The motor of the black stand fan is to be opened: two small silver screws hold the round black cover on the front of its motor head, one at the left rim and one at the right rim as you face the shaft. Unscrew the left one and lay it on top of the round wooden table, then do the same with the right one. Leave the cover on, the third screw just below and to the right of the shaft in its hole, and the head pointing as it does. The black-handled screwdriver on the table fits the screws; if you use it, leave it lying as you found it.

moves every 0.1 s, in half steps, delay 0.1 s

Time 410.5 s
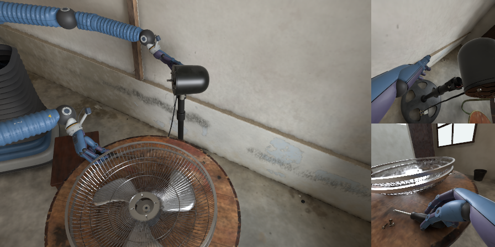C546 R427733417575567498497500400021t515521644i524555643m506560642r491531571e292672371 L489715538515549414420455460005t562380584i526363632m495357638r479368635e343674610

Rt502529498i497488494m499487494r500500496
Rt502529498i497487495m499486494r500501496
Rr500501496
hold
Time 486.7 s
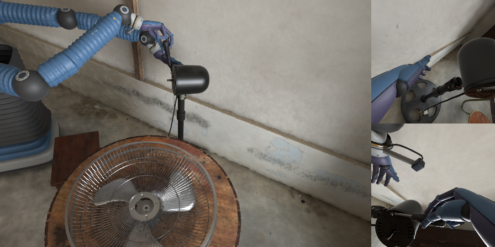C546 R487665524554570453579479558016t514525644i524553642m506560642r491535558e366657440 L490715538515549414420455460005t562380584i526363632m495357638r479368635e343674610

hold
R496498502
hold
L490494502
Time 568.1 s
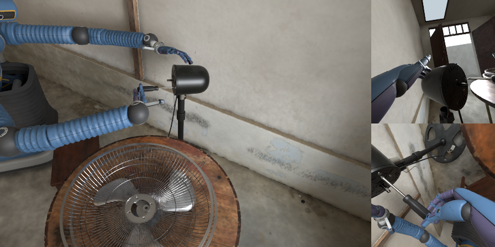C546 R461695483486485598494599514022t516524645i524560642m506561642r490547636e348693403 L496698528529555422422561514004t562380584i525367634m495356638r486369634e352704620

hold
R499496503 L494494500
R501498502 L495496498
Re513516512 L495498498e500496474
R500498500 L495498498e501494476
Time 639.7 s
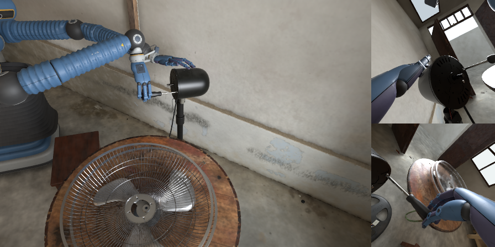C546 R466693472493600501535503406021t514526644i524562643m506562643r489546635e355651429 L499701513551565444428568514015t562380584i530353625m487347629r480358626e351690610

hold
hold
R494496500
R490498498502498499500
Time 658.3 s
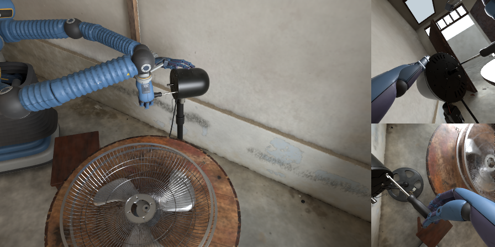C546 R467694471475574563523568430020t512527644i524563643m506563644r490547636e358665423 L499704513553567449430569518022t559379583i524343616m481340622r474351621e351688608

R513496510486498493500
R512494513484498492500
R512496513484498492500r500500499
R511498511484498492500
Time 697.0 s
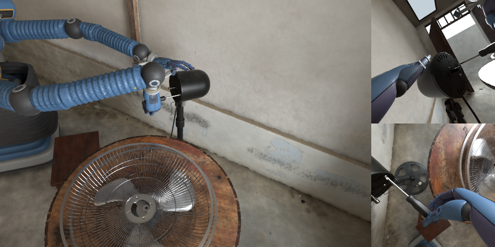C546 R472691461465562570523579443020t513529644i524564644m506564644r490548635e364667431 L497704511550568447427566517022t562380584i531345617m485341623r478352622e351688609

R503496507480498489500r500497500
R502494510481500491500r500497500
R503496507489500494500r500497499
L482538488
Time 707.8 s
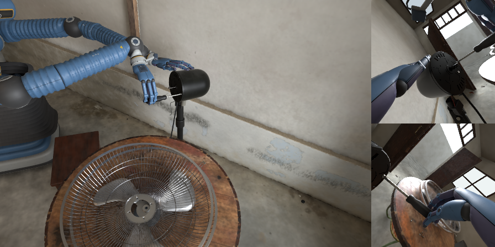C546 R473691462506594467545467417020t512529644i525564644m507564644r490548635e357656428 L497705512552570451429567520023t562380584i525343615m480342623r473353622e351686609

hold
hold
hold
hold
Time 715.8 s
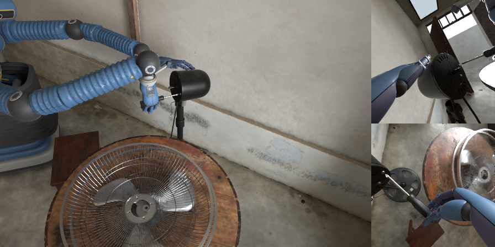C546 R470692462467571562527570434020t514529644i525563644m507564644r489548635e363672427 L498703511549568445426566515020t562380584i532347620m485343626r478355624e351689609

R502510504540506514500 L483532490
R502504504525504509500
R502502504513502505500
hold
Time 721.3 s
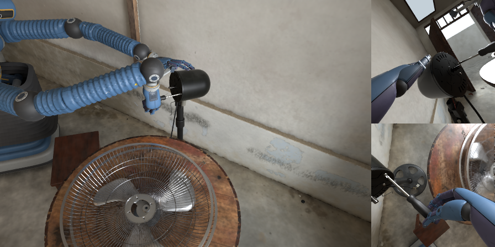C546 R472692463466568565526573437020t513528644i524563644m506563644r490546635e365674430 L498704512551569448428567518020t562380584i529346618m483344626r476355624e351688609

Re505498513
hold
L478534479
hold
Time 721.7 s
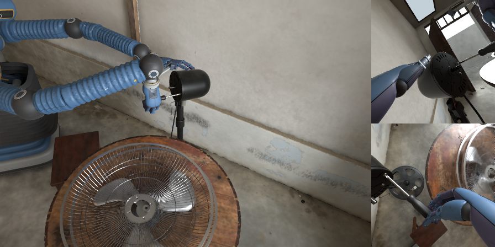C546 R472692463467572562527570434020t513528644i524563643m506563644r490546635e365672430 L498704512551568448428567518020t562380584i529346618m483344626r476355624e351688609

R505500507
hold
R507500506497498497500
R505496507490498496500
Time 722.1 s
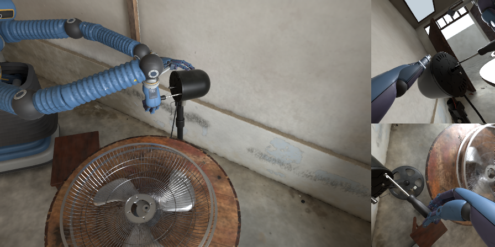C546 R472692463467572562527570434020t513528644i524563644m506563644r490546635e365672430 L498704512552568448429568518020t562380584i529346618m483344626r476355624e351688609

R504496509484498493500
R504494509482498494500
R507496506482496494500
R507496506484496493500
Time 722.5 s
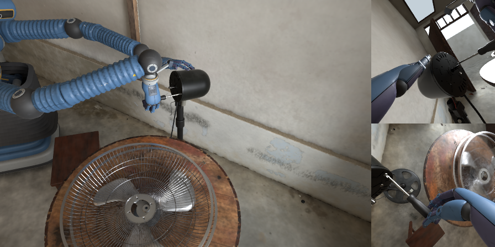C546 R472692463469578554530562428020t513528644i524563644m506563644r490546635e364670430 L498704512552568448429568518020t562380584i529346618m483344626r476355624e351688609

R505496507487498495500
hold
hold
hold
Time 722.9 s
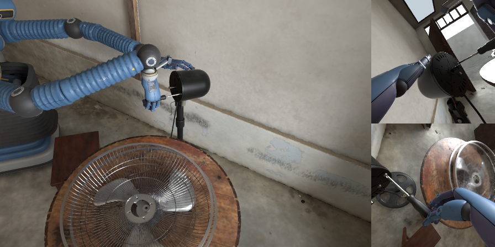C546 R472691463470583547533555423020t513528644i524563644m506563644r490546635e364669430 L498704512552568448429568519020t562380584i529346618m483344626r476356624e351688609

R504500509486498493500
R504496509474496489500
R503492514467496488500e501478513
R505490513465496488500
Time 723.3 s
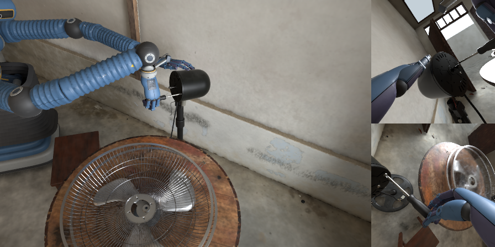C546 R472691463473588538536546419020t513528644i524563644m506563644r490546635e363668429 L498704512552568449429568519020t562380584i529346618m483344626r476356624e351688609

R503492514467496488500
R503498514469496487500
R505500511479498491500
hold
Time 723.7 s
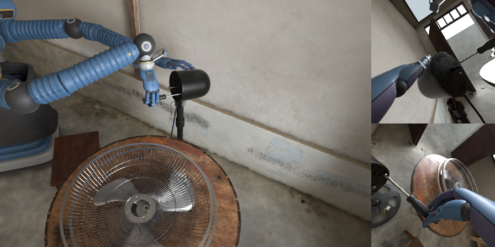C546 R472690463480597516540523411020t513528644i524563644m506563644r490546635e362663430 L498704512552568448429568518020t562380584i529346618m483344626r476355624e351688608

hold
hold
R504498509490498496500
R504498509479496491500
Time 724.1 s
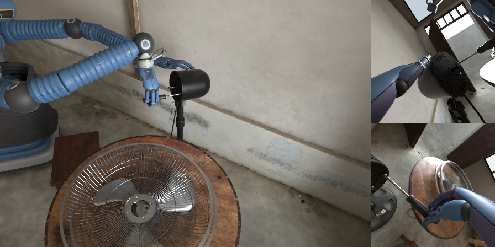C546 R472690463481597512541519411020t513528644i524563643m506563644r490546635e362663430 L498704512552568448429568518020t562380584i529346618m483344626r476355624e351688608

R503496512474496489500
R505498511474496489500
R505500511476496488500e501492508
R504502509476496488500e501490508
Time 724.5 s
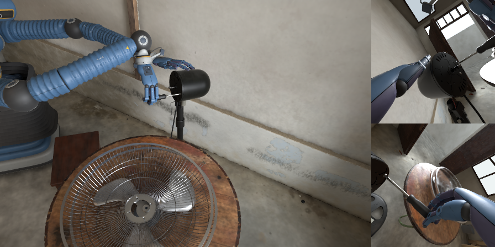C546 R472690463487599496543501410020t513528644i524563644m506563644r490546635e361662430 L498704512551568448429568518020t562380584i529346618m483344626r476355624e351688608

R502504510475496487500
R503504512476496488500
R504502509484498493500
hold
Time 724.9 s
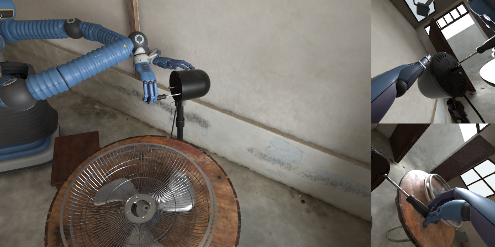C546 R472690463496597478545482412020t513528644i524563643m506563644r490546635e360660429 L498704512551568448428567518020t562380584i529346618m483344626r476355624e351688608

hold
hold
R503502507489498494500
R502502510476496488500
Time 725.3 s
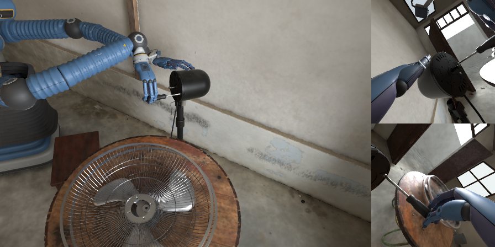C546 R472690463497597475544479413020t513528644i524563643m506563644r490546635e360659430 L498704512551568448429568518020t562380584i529346618m483344626r476355624e351688608

R503504512470496484500
R503502512471496486500e505494513
R505504507481496491500e505494511
hold
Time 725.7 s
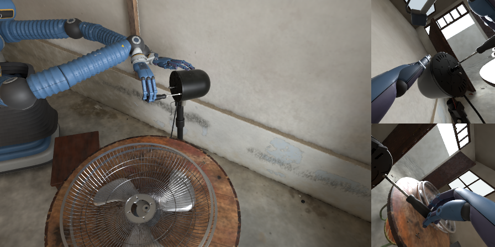C546 R472690463506590458544460420020t513528644i524563643m506563644r490546635e360658430 L498704512551568448428567518020t562380584i529346618m483344626r476355624e351688608

R506502504
hold
hold
R505500507490498496500
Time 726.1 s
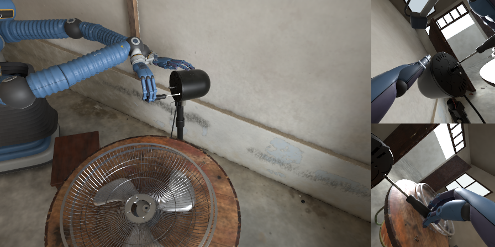C546 R472690463508589455544456421020t513528644i524563643m506563644r490546635e359658430 L498704512551568448428568518020t562380584i529346618m483344626r476355624e351688608

R504502509479498491500
R502504510474496489500
R504504509476496488500
R504504509484498492500
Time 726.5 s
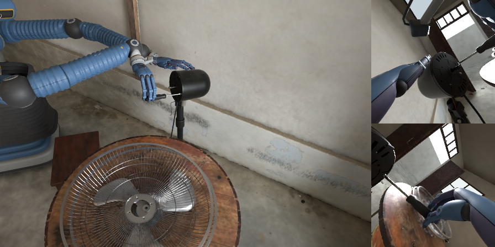C546 R472690463512583445542445428020t513528644i524563643m506563644r490546635e360657430 L498704512551568448428567518020t562380584i529346618m483344626r476355624e351688608

hold
hold
R506500504500498500500
hold
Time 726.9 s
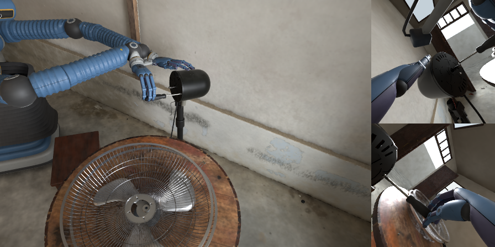C546 R472690463515578439540439432020t513528644i524563643m506563644r490546635e360657431 L498704512551568448428568518020t562380584i529346618m483344626r476355624e351688608

hold
hold
R505502507494498496500
R504502509487498495500e505496513
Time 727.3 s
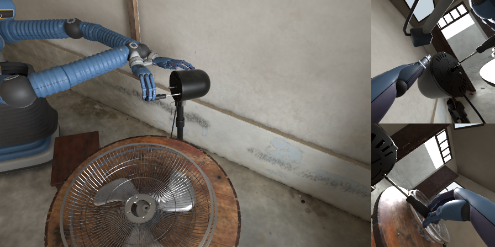C546 R472690463516578439541439432020t513528644i524563643m506563644r490546635e360657431 L498704512551568448428567518020t562380584i529346618m483344626r476355624e351688608

R504504509484498493500
R504502509486498493500
R505504507491498495500
hold
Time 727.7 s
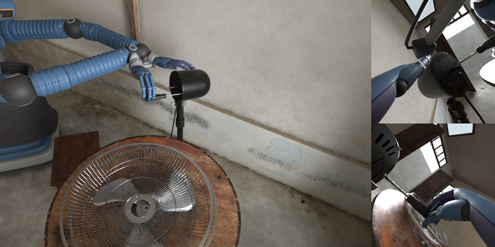C546 R472691464519571433539431438020t513528644i524563643m506563644r490546635e360656432 L498704512551568448428567518020t562380584i529346618m483344626r476355624e351688608

R506500504
hold
hold
hold
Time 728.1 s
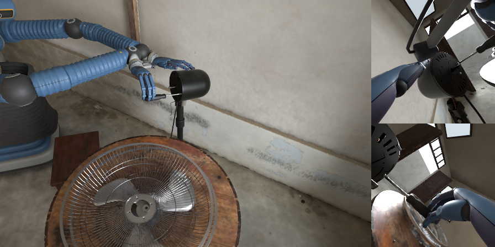C546 R472691463520570432538430439020t513528644i524563643m506563644r490546635e360656432 L498704512551568448428567518020t562380584i529346618m483344626r476355624e351688608

hold
hold
hold
hold
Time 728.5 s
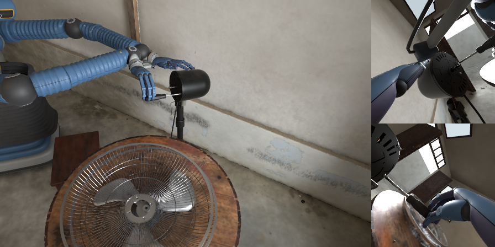C546 R472691463520570432538430439020t513528644i524563643m506563644r490546635e360656432 L498704512551568448428567518020t562380584i529346618m483344626r476355624e351688608

hold
hold
hold
hold
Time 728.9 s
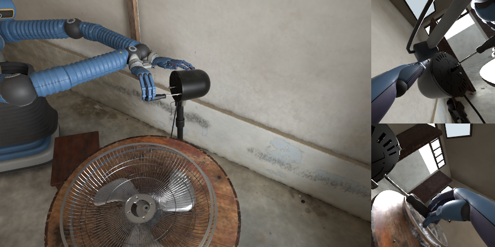C546 R472691463520570432538430439020t513528644i524563643m506563644r490546635e360656432 L498704512551568448428567518020t562380584i529346618m483344626r476355624e351688608

hold
R503500503 L478532479494502528500
R501500502e506516500 L479530481
R496500502e507522495 L480530482
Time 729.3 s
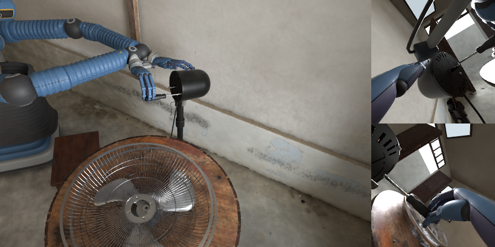C546 R472691463520570432538430440020t513528644i524563643m506563644r490546635e360656432 L498704512551568448428568518020t562380584i529346618m483344626r476356624e351688608

R493498499r500501500e505524491 L481528484
R490494496r499503501 L481526486495502526500
R487496495501500502500r499505502 L482526488
R490496496513502505500r498505502
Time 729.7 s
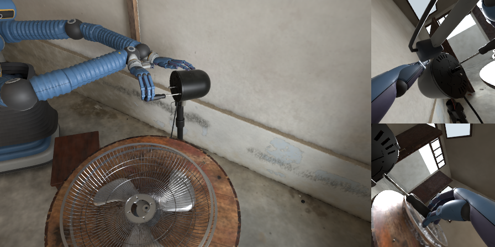C546 R471691463520570432538430440020t514528644i525563644m507563644r490546635e360660429 L499703511550568446427567516020t562380584i531347619m484344626r477355624e351689608

R496492495529504514500r499504502e497498497
R504490490556506527500r500501501e499500498
R507484486581510538500e504512498
R509490481599512546500e511528500
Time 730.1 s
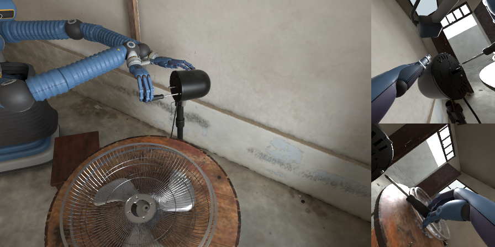C546 R470690462511585449543450425020t514528644i525563644m507563644r488551637e358659427 L498703511549568445426566515019t562380584i531348620m485344626r478355624e351689608

R511498478606512547500e517540504
R509508479608510542500e520546502
R508516482605510539500e522556506
R505518487594510533500e525556509
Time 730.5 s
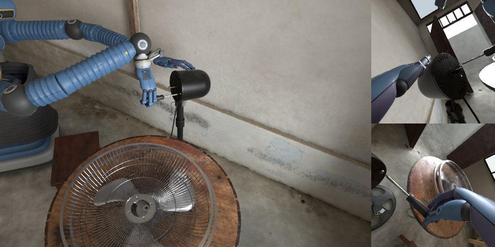C546 R470691462478595521540529413020t514528644i525563644m507563644r489550637e360665426 L498703511548568445426565515019t562380584i532348620m485344626r478355624e351689608

R505518496576510527500e523552514
R503512503553508517500e521540513
R503508503531504511500e515530515 L484532492
R499498503515502505500e508514510 Lm494517509
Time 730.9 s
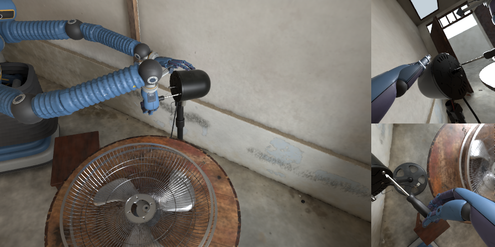C546 R470693463465563570523578442020t514528644i525563644m507563644r489550637e364675427 L498703511549568445426566515019t562380584i532347620m485344626r478355624e351689609

hold
hold
L482530488
R501498502
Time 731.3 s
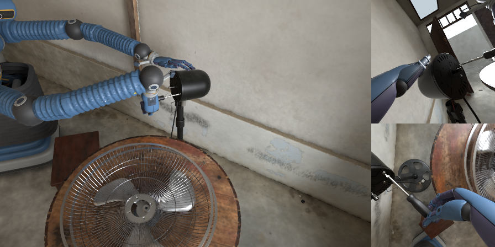C546 R470693463465557574521582447020t514528644i525563644m507563644r489550637e364676427 L498703511549568445426566515019t562380584i532348620m485344626r478356625e351689609

hold
hold
R499500503
R502500504
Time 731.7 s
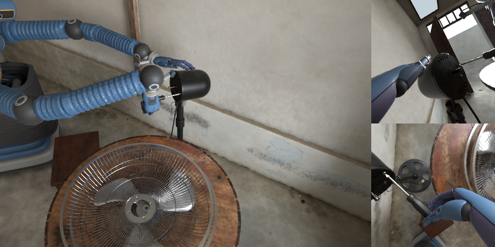C546 R470693463465557574521582447020t514528644i525563644m507563644r489550637e364676427 L498703511549568445426565515019t562380584i532348620m485344626r478356625e351689609

R504498505
R504498505
R503500503
R503500503499500498500 L483532490
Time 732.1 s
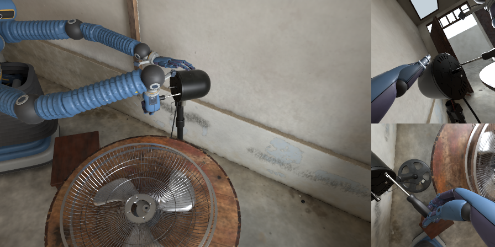C546 R471693463465557574521582447020t513528644i525563644m507563644r489550637e365676428 L498703511549568445426565515019t562380584i532348620m485344626r478355625e351689609

R505496502492498497500
R503492503485498495500r501494497
R504492505480496493500r502491495
R502494504477496490500r502489494 L482530488
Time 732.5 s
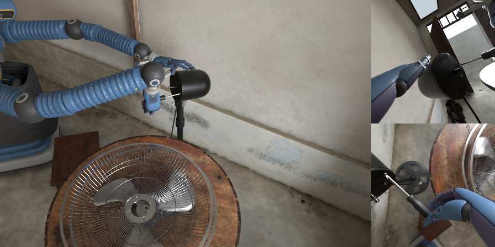C546 R472692463465563569524578441020t513528644i524563644m506563644r489548636e365675429 L498703511549568445426565515019t562380584i532348620m485344626r478356625e351689609

R502492506471496488500r501490494
R503490507464496487500
R502486510460496486500e498474512
R502488510457494485500e496470510
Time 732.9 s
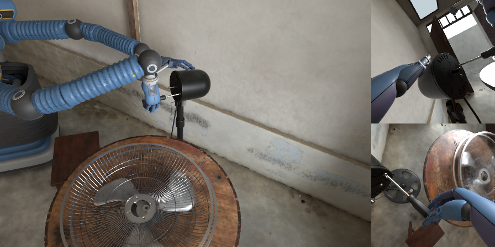C546 R472692463469580552531560427020t513528644i525563643m506563644r490544633e364671429 L498703512549568445426566515019t562380584i532348620m485345626r478356625e351689609

R503490512451494481500
R502490514444494480500
R499488518441494479500
R499490518441494477500
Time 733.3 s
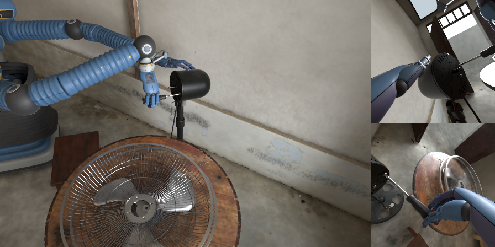C546 R472691463479596519540526412020t513528644i525563643m506563644r490543633e362665429 L498703512549568445426566515019t562380584i532348620m485345626r478356625e351689609

R499496518440494475500e498480510 L482530488
R498500516439492473500e497480508
R496504517441492472500e501488508
R496506517444494473500e505494511
